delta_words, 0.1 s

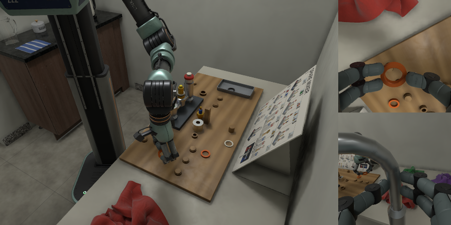R -495 352 367, 97 17 -18, -18 0 -98, 13, tips 0 -15 144, 12 15 145, -12 14 145. L -37 585 504, 0 100 0, -48 0 88, 28, tips 0 23 130, 12 -21 131, -12 -22 131. Base. Camera 717, -2 64 77, 100 3 0

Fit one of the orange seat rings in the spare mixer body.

R right 3 up 3 away 5 tipaway 0 close 13t500531482i500470483m500470484 L right 3 up 1 away 4 tipaway 0 close 15t500493496i500506497m500506497 B461518500
